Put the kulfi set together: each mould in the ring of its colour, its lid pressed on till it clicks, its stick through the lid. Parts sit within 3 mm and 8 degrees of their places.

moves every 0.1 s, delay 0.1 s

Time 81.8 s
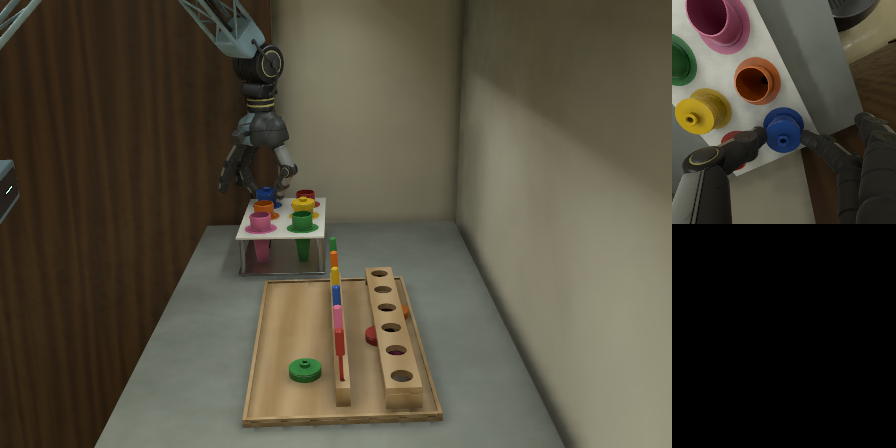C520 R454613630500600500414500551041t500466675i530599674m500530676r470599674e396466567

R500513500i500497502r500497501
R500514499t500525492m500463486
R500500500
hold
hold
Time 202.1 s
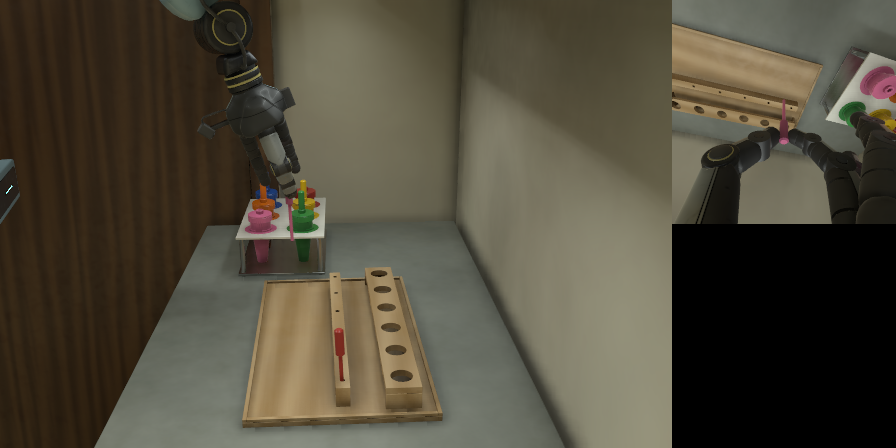C520 R472585548531595506476502597008t500483676i530595676m500514678r470596676e368442517

R483489555501488501500
R483490554501488501500
R483491554501488501500
R483493552500488501500
R485495549500489501500
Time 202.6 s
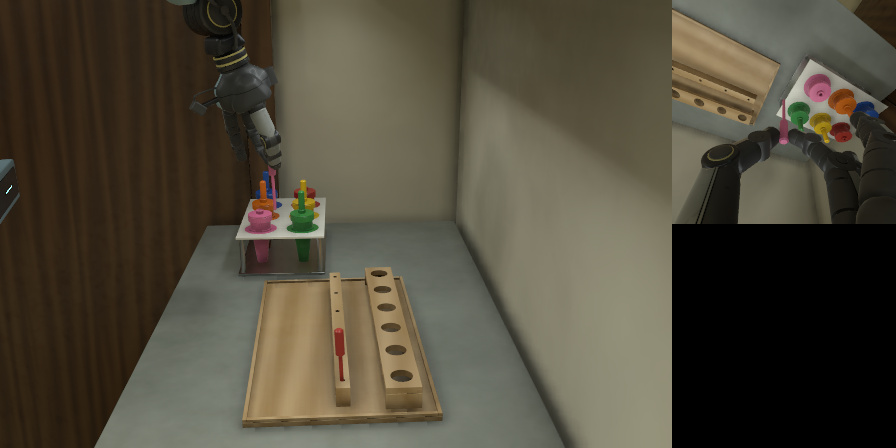C520 R462580576528595513456501590008t500483676i530595676m500514678r470596676e365440523

R489499535501492501500
R493502521501495501500
R497503509
R499501504
R500500501
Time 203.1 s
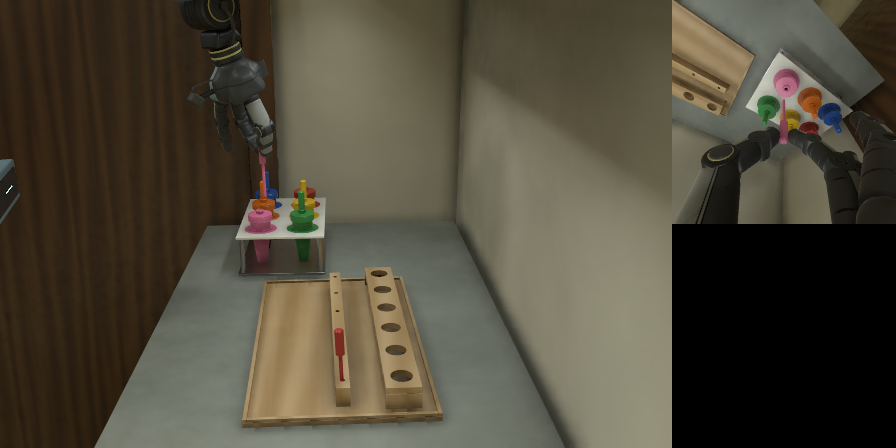C520 R456579592525595516445501584008t500483676i530595676m500514678r470596676e367441527

hold
hold
hold
R494508497
R490515495
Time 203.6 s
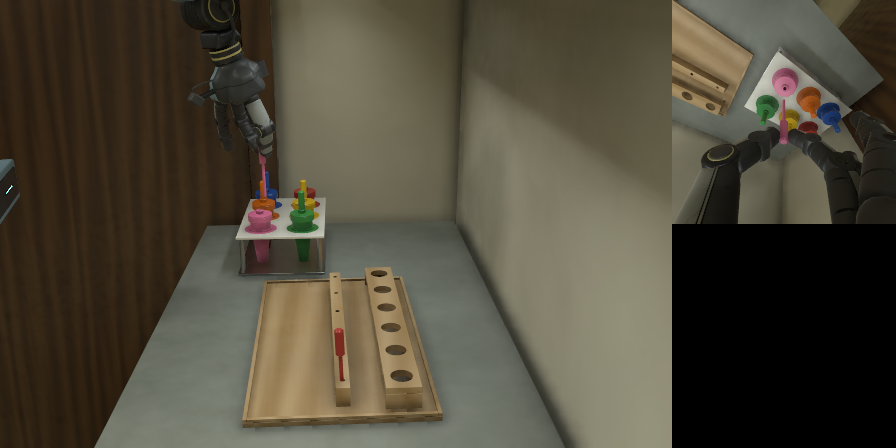C520 R456579592525595516445500584008t500483676i530595676m500514678r470596676e367441527

R491515496
R497510498
R500507500
R500506500
R500506500
